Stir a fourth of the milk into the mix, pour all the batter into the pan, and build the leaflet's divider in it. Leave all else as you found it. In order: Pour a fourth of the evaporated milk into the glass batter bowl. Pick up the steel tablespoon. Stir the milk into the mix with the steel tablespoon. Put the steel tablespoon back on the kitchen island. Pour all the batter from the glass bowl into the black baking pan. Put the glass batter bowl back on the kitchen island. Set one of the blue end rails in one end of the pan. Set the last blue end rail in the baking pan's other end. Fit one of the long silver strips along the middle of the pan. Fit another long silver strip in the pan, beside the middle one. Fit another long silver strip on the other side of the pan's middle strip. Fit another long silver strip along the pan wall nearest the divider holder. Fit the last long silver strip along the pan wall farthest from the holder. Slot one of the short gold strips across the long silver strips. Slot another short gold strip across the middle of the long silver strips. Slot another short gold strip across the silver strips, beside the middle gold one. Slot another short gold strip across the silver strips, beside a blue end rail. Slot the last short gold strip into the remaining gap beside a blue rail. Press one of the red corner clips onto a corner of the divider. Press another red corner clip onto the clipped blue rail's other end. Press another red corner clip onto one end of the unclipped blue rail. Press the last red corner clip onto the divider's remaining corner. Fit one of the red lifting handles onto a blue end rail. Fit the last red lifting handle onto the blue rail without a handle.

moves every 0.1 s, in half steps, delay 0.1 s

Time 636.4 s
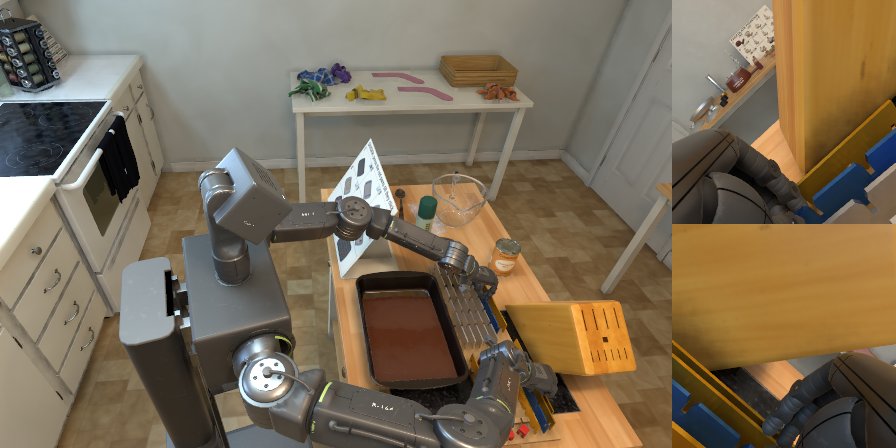C540 R622727379520598502597479509005t512531604i520549605m505548605r492534556l482533550e547661318 L614732452517599501402517491000t513465603i520456605m506456605r492466548l482465544e513672466

L493456501e501468507
L493438501e500458511
L493424501e499454513
L493424501
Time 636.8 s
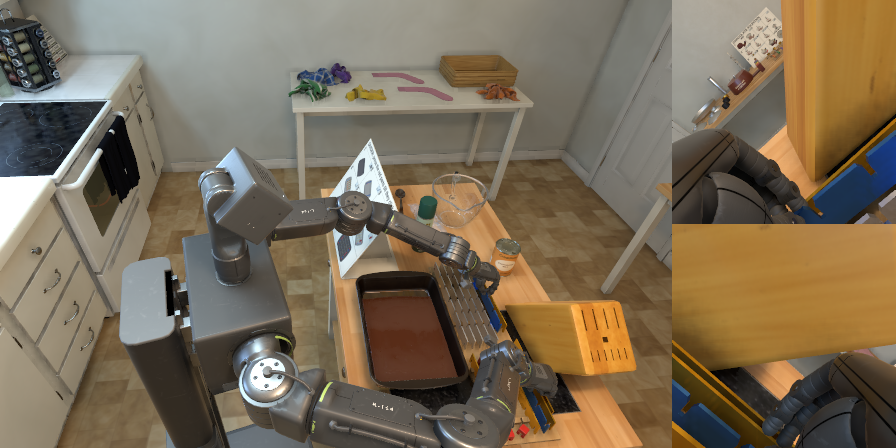C540 R622727379520598502597479509005t512531604i520549605m505548605r492534556l482533550e547661319 L614726452517599502402517491000t513465603i520456605m506456605r492465547l482465543e513667468

L494446499
L493470501
hold
hold
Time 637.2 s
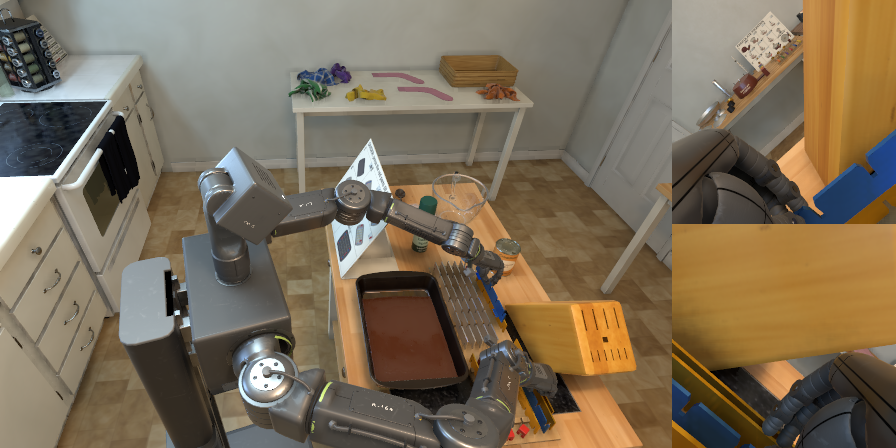C540 R622727379520598502597479509005t512531604i520549605m505548605r492534556l482533550e547661319 L614716452517599502402517491000t513465603i520456605m506456605r492465547l482465543e512661470

hold
hold
hold
Li494521488r499499500
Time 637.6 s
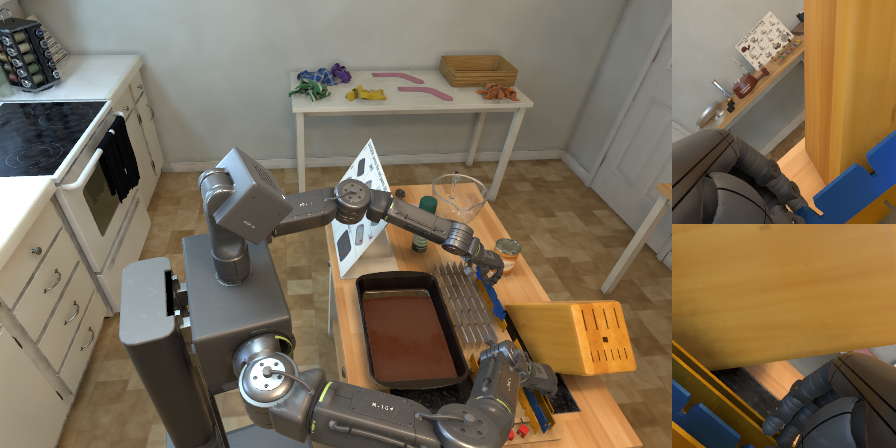C540 R622727379520598502597479509005t512531604i520549605m505548605r492534556l482533550e547661319 L614715452517599501402517491000t513465603i520456605m506456605r492465547l482465543e512661470

hold
hold
hold
hold
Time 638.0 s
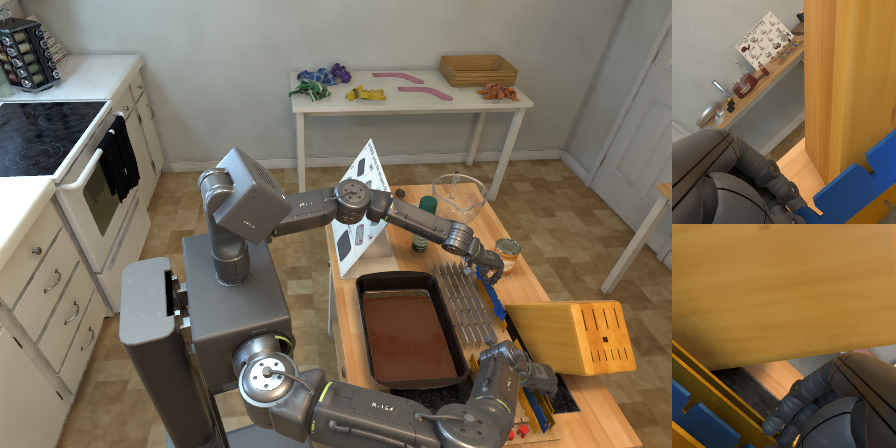C540 R622727379520598502597479509005t512531604i520549605m505548605r492534556l482533550e547661319 L614716452517599501402517491000t513465603i520456605m506456605r491464547l481465543e512661470

hold
L477498479498516499500
L457498459499532497500
L444498444499544497500
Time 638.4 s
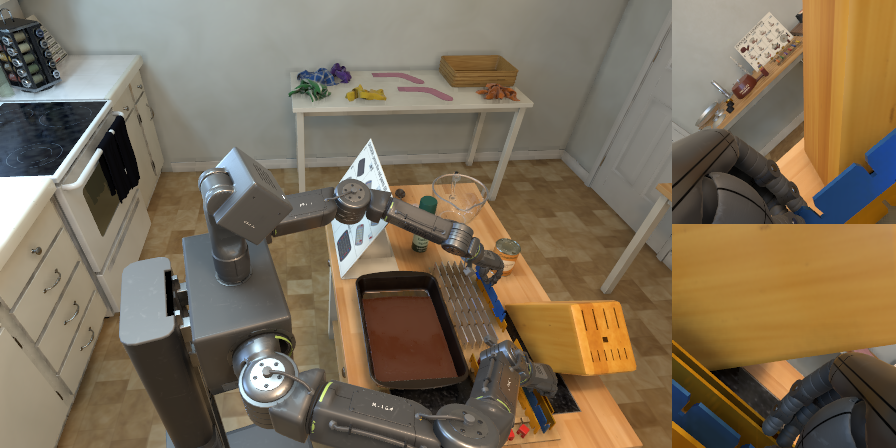C540 R622727379520598502597479509005t512531604i520549605m505548605r492534556l482533550e547661319 L613716452517599501402517493000t513465603i520456605m506456605r491464547l481465543e511661471

L439496442498546499500
L438496439496548498500
L438498437496548500500
L438498437496550498500e484502526
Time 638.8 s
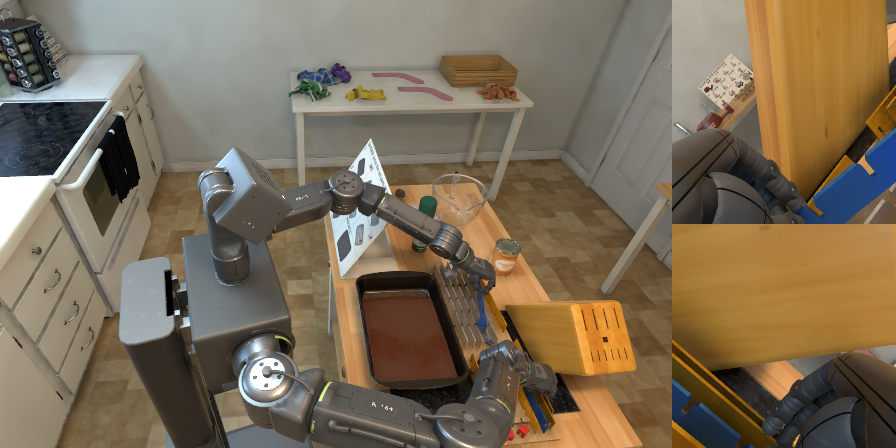C540 R622727379520598502597479509005t512531604i520549605m505548605r492534556l482533550e547661318 L604716442518598496403518518000t513465603i520456605m506456605r491464547l481465543e507659480

L438498437498550499500
L440496438498550499500
L438498437497550501500
L438498437496548500500
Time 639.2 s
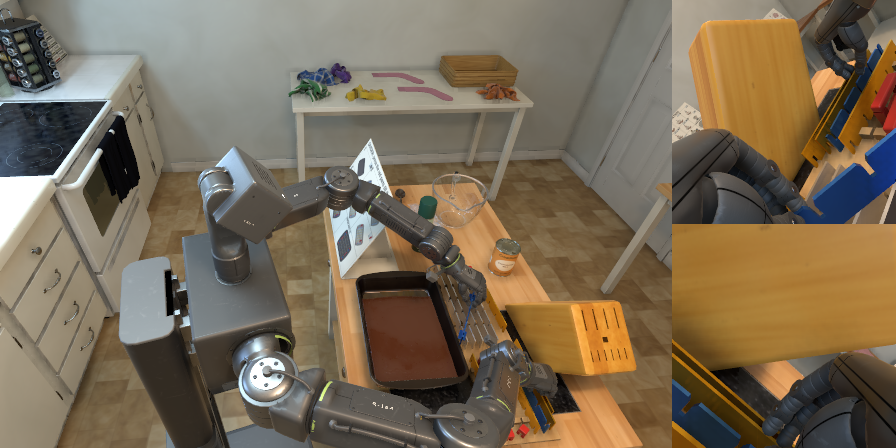C540 R622727379520598502597479509005t512531604i520549605m505548605r492534556l482533550e548661319 L594716431516598491413519545000t513465603i520456605m506456605r491464547l481465543e504660484

L440498438496548500500
L440496438496550498500
L440498438496550498500
L440498438496550498500
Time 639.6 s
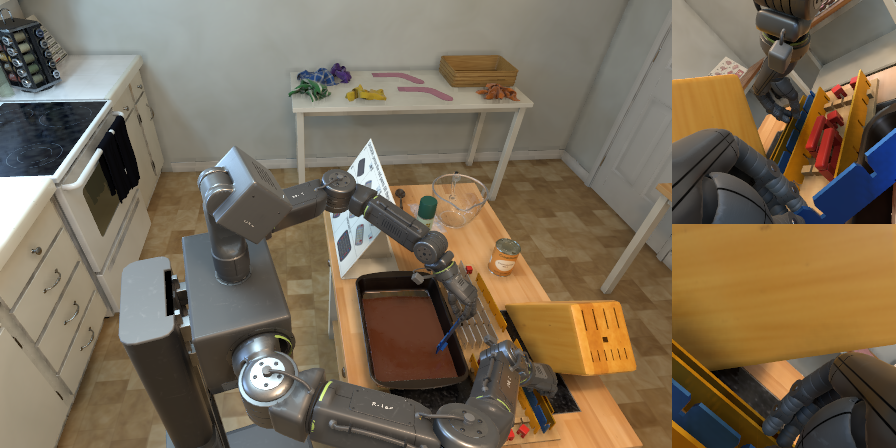C540 R622727379520598502597479509005t512531604i520549605m505548605r492534556l482533550e548661319 L584716420513598485429520567000t513465603i520456605m506456605r491464547l481465543e503664486

L440498438496550498500
L441498436498550499500e511526481
L439498435497548501500
L441496436498548499500
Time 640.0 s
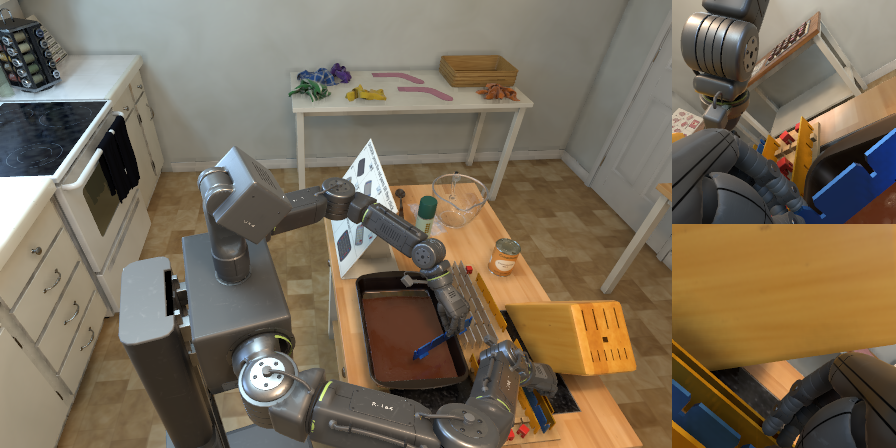C540 R622727379520598502597479509005t512531604i520549605m505548605r492534556l482533550e548661319 L574716409509598481452521585000t513465603i520456605m506456605r491464547l481465543e503670485

L442500439496548500500
L444512440496546498500
L449528447498542499500
L463550461498530499500
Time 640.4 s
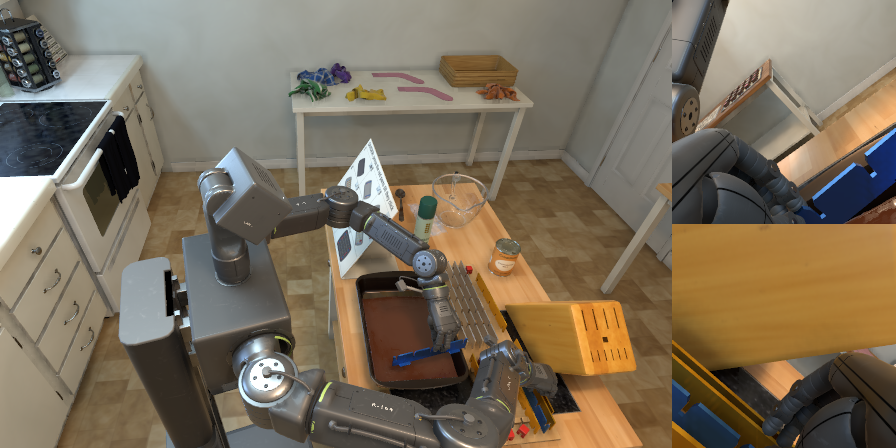C540 R622727379520598502597479509005t512531604i520549605m505548605r492534556l482533550e547661319 L565716398503597478478522595000t513465603i520456605m506456605r491464547l481465543e506674480

L477564479499518502500e503540475
L488550492
L494526499
hold
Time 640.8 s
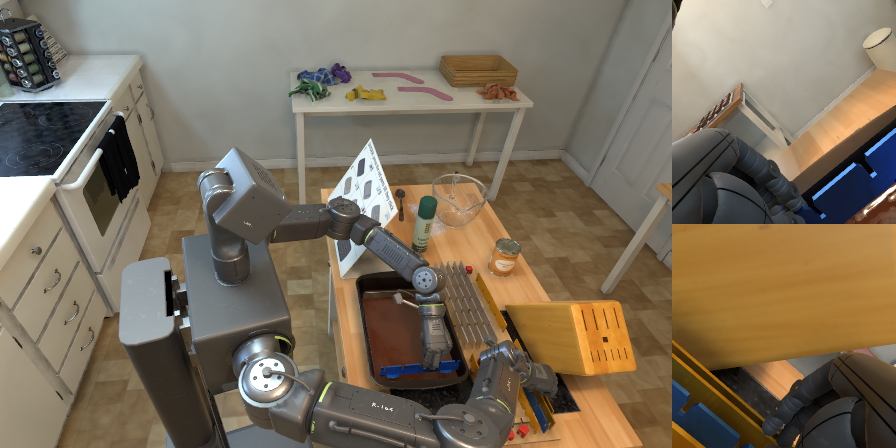C540 R622727379520598502597479509005t512531604i520549605m505548605r492534556l482533550e548661319 L560726393500597477491523597000t513465603i520456605m506456605r491464547l481465543e507680476

hold
hold
hold
hold
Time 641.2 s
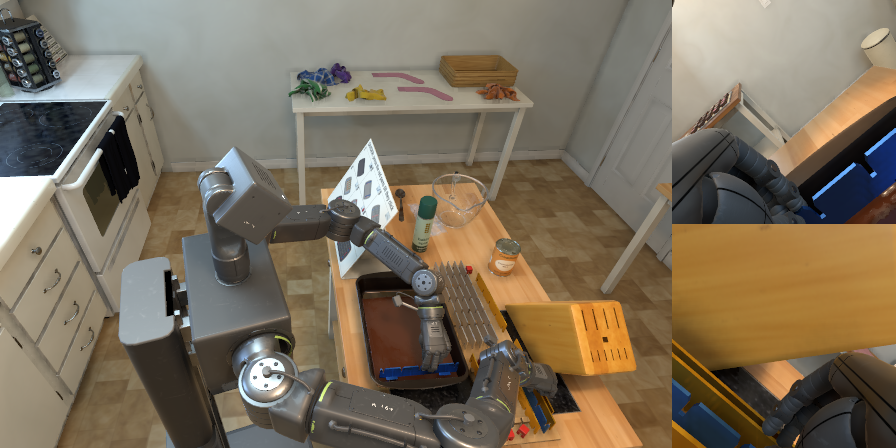C540 R622727379520598502597479509005t512531604i520549605m505548605r492534556l482533550e548661319 L560727393500597477491523597000t513465603i520456605m506456605r491464547l481465543e506681476

L499498502
hold
hold
hold
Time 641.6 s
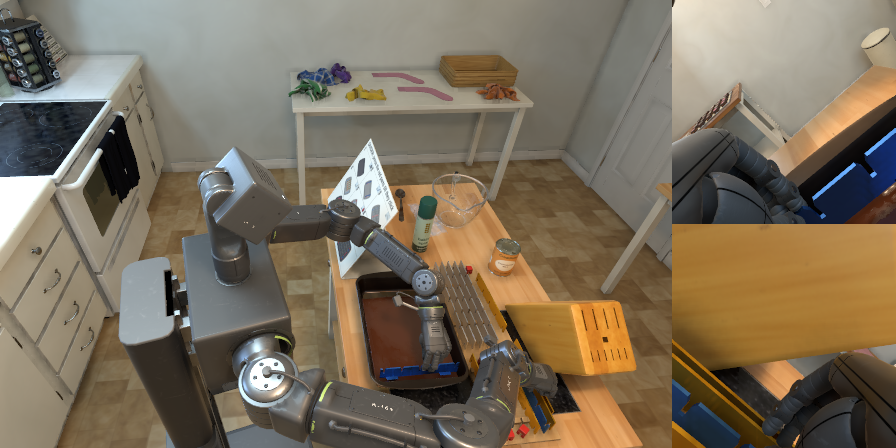C540 R622727379520598502597479509005t512531604i520549605m505548605r492534556l482533550e548661319 L560727393500597477491523597000t513465603i520456605m506456605r491464547l481465543e507681476

hold
L497498501
hold
Lt507465476m498518488
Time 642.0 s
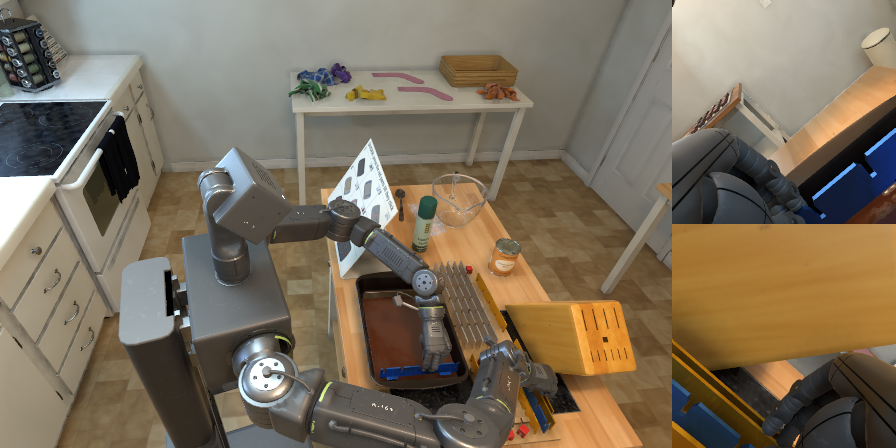C540 R622727379520598502597479509005t512531604i520549605m505548605r492534556l482533550e548661319 L560727393500597477491523597000t513465603i520456605m506456605r491464547l481465543e507681476

hold
hold
hold
hold
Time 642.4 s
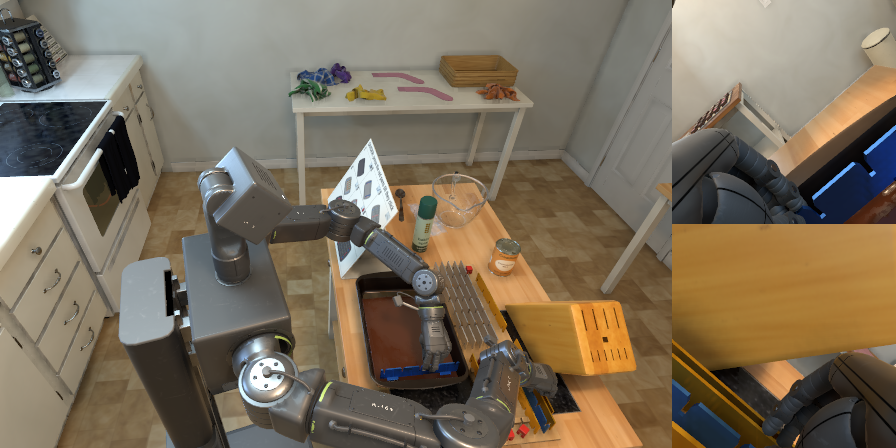C540 R622727379520598502597479509005t512531604i520549605m505548605r492534556l482533550e548661319 L560727393500597477491523597000t513465603i520456605m505456605r491464547l481465543e507681476

hold
hold
hold
hold
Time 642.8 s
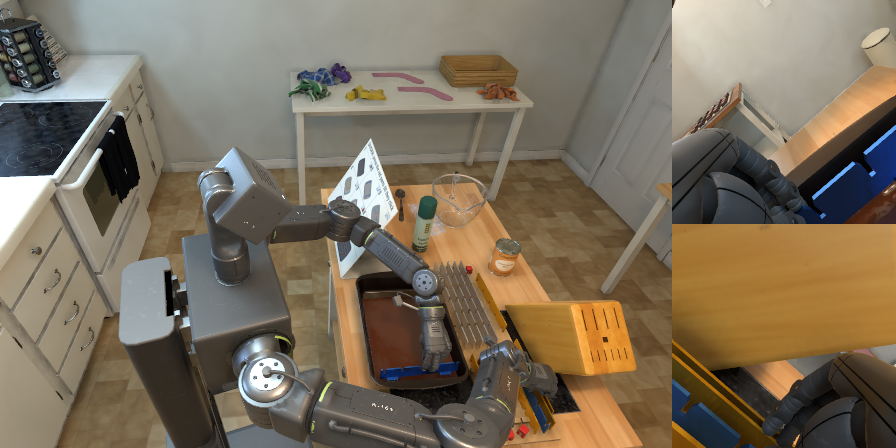C540 R622727379520598502597479509005t512531604i520549605m505548605r492534556l482533550e548661319 L560727393500597477491523597000t513465603i520456605m505456605r491464547l481465543e507681476

hold
hold
hold
hold
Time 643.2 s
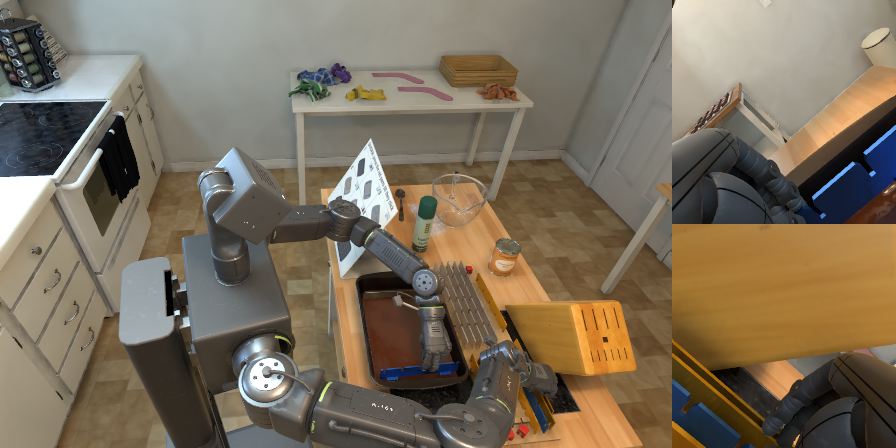C540 R622727379520598502597479509005t512531604i520549605m505548605r492534556l482533550e548661319 L560727393500597477491523597000t513465603i520456605m505456605r491464547l481465543e507681476

hold
hold
Lt506465477i494522487m499518489
hold
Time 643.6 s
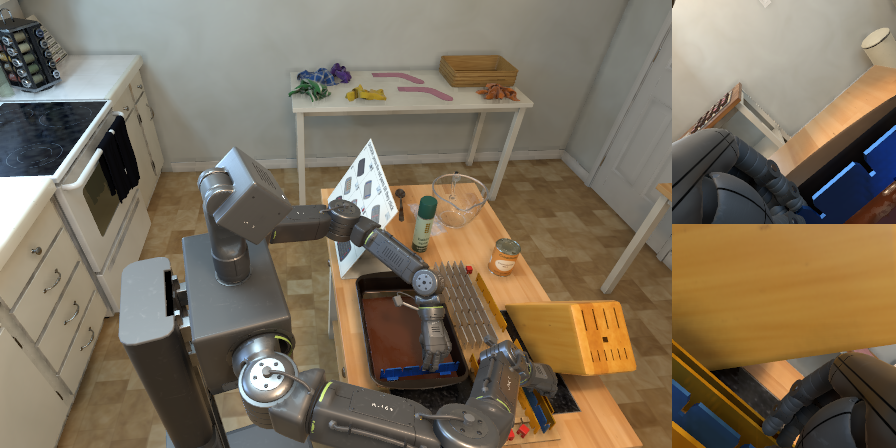C540 R622727379520598502597479509005t512531604i520549605m505548605r492534556l482533550e548661319 L560727393500597477491523597000t513465603i520456605m505456605r491464547l481465543e507681476

hold
hold
hold
hold
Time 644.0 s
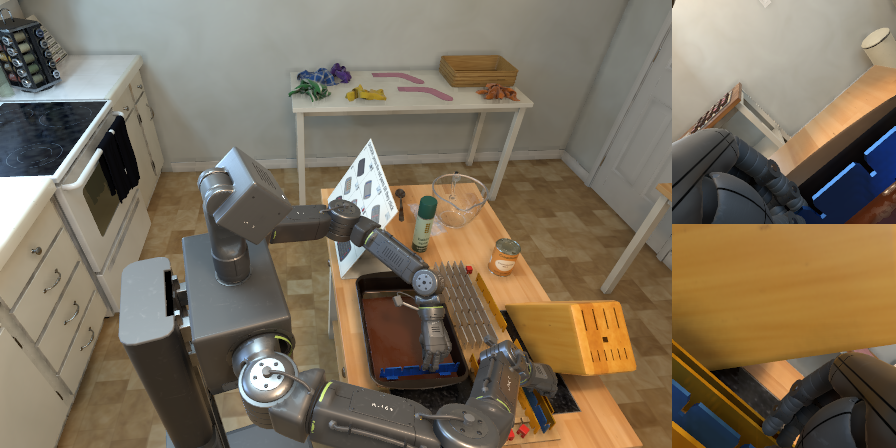C540 R622727379520598502597479509005t512531604i520549605m505548605r492534556l482533550e548661319 L560727393500597477491523597000t513465603i520456605m505456605r491464547l481465543e507681476

hold
hold
hold
hold
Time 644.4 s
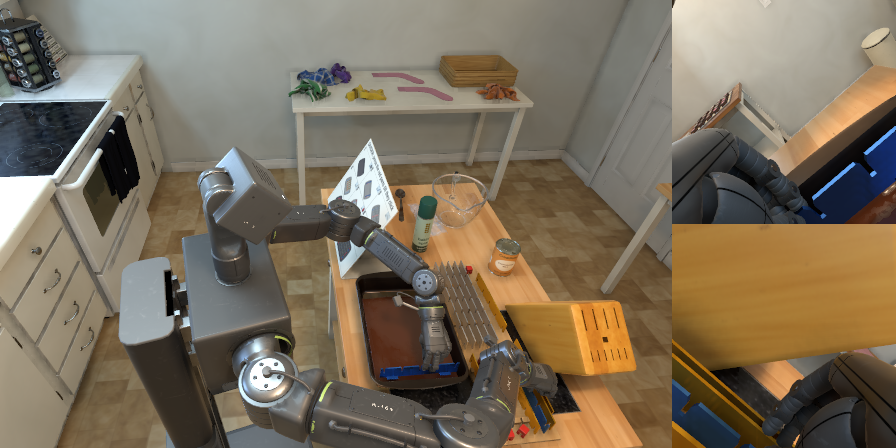C540 R622727379520598502597479509005t512531604i520549605m505548605r492534556l482533550e548661319 L560727393500597477491523597000t513465603i520456605m505456605r491464547l481465543e507681476

hold
hold
hold
hold
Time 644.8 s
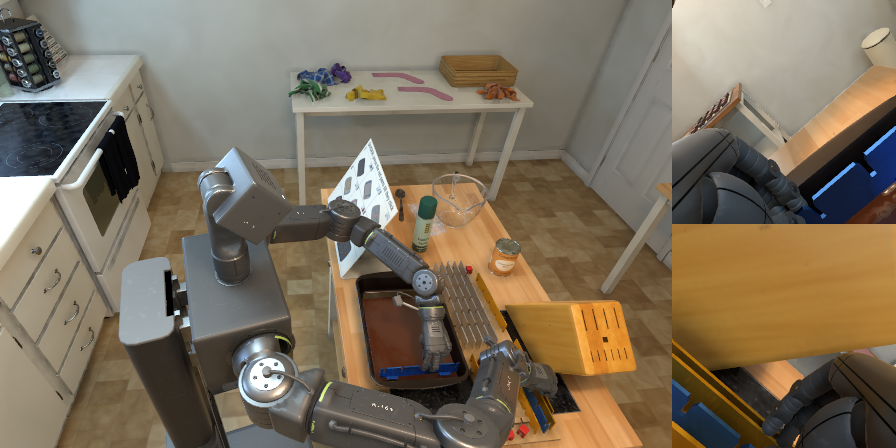C540 R622727379520598502597479509005t512531604i520549605m505548605r492534556l482533550e548661319 L560727393500597477491523597000t513465603i520456605m505456605r491464547l481465543e507681476

hold
hold
hold
hold
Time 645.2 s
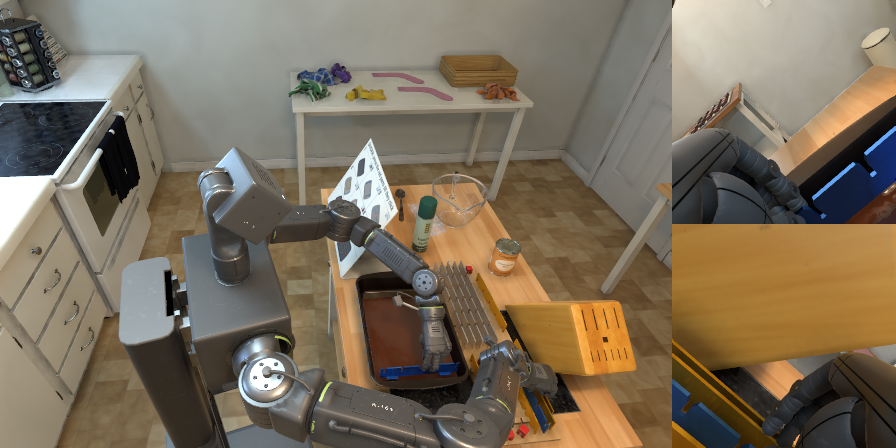C540 R622727379520598502597479509005t512531604i520549605m505548605r492534556l482533550e548661319 L560727393500597477491523597000t513465603i520456605m505456605r491464547l481465543e507681476

hold
hold
hold
hold
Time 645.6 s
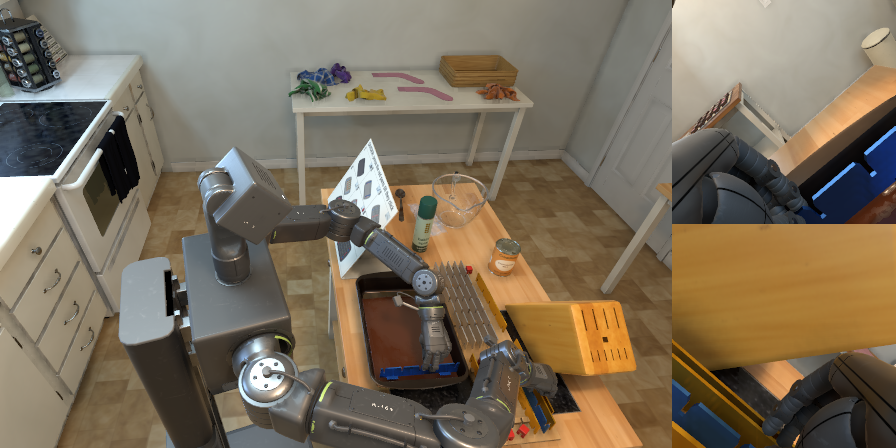C540 R622727379520598502597479509005t512531604i520549605m505548605r492534556l482533550e548661319 L560727393500597477491523597000t513465603i520456605m505456605r491464547l481465543e507681476

L496514500501502498500
L494530499501504498500
L494536499
L496528500
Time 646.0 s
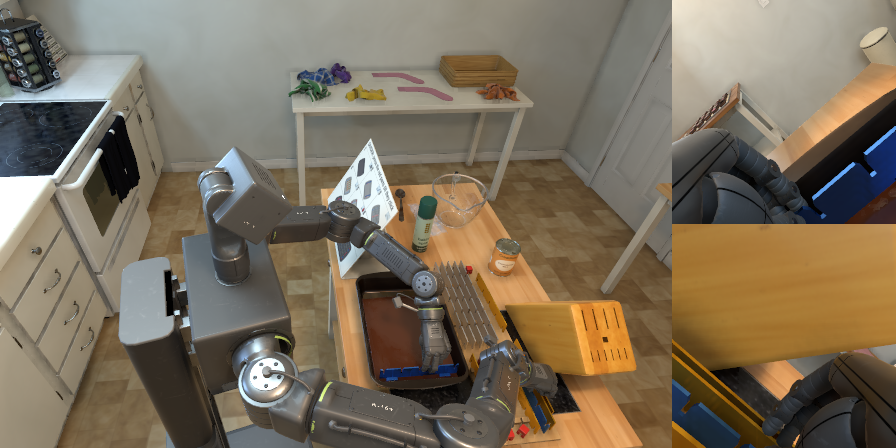C540 R622727379520598502597479509005t512531604i520549605m505548605r492534556l482533550e548661319 L560729393500597477492522597000t513465603i520456605m505456605r491464547l481465543e506682475

L497514501
hold
hold
hold
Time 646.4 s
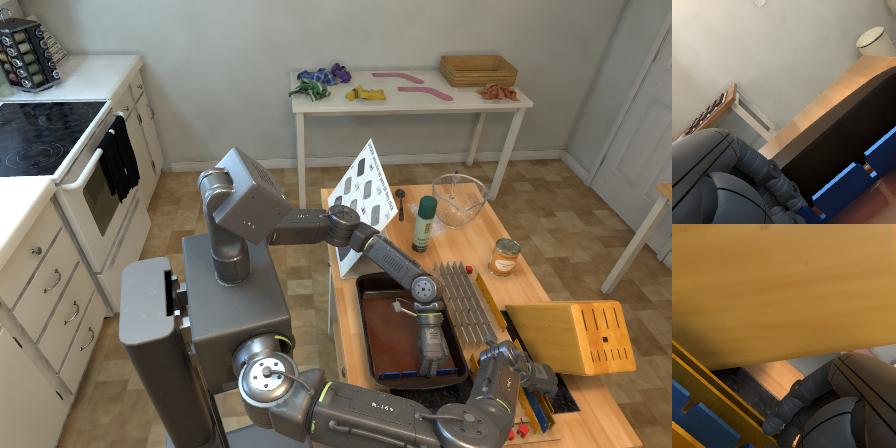C540 R622727379520598502597479509005t512531604i520549605m505548605r492534556l482533550e548661319 L560733393500597478493522597000t513465603i520456605m505456605r491464547l481465543e506685474

hold
hold
hold
hold
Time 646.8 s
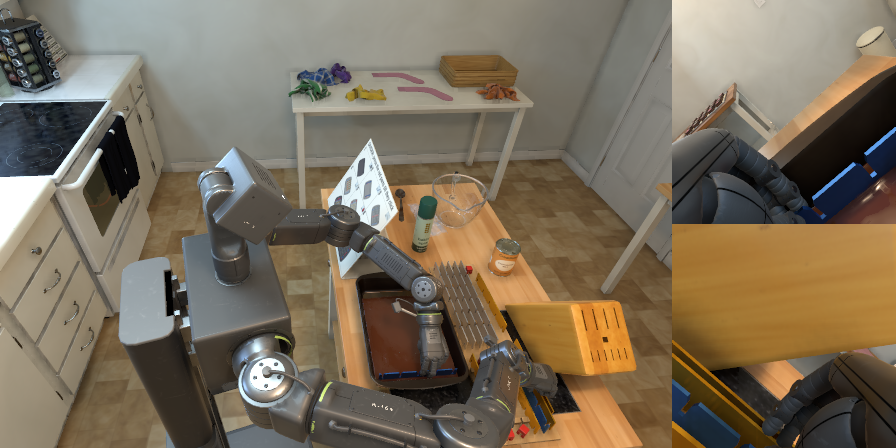C540 R622727379520598502597479509005t512531604i520549605m505548605r492534556l482533550e548661319 L560733393500597478493522597000t513465603i520456605m505456605r491464547l481465543e506685474

hold
hold
hold
Lt502481491i497512494m500510494
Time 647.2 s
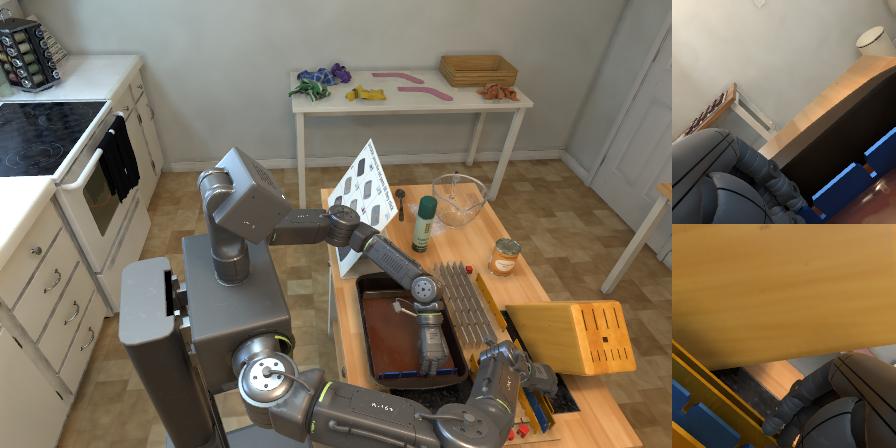C540 R622727379520598502597479509005t512531604i520549605m505548605r492534556l482533550e548661319 L560733393500597478493522597000t513465603i520456605m505456605r491464547l481465543e506685474

Lt501500500i500501500m500501500
Lt500501500i500499500m500499500
Lt500501500i499498500m498498500
Lt500501499i499498499m499498499
